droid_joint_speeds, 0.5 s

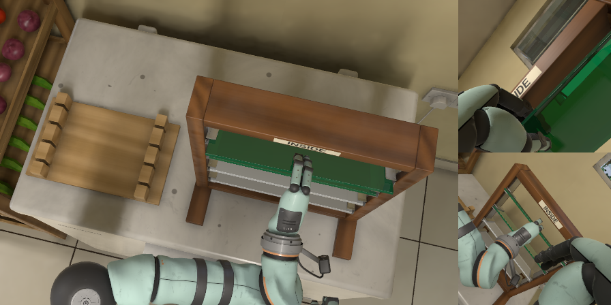R joints 131 74 -58 119 -118 132 -149, 312 -146 1353, 0 0 -100, 100 0 0, 81, tips 13 -10 103, 18 89 104, 3 90 105. L joints 108 16 -91 86 30 -111 146, 581 -131 1235, 95 -8 -31, -31 -1 -95, 0, tips 12 -35 105, 21 -46 105, 6 -46 106. Torso joints 285. Base. Camera 347 -17 2026, 29 0 -96, 8 -100 2

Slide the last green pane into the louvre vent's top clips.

[0.00, 0.00, 0.00, 0.00, 0.00, 0.00, 0.00, 0.00, 0.000, 0.000, 0.000, 0.000, 0.000, 0.000, 0.000, 0.000, 0.000, -0.01, -0.06, -0.08, -0.19, -0.07, 0.16, 0.01, 1.00, 0.000, 0.000, 0.000, 0.000, 0.000, 0.000, 0.000, 0.000, 0.000, 0.000, 0.000, 0.000, 0.000]
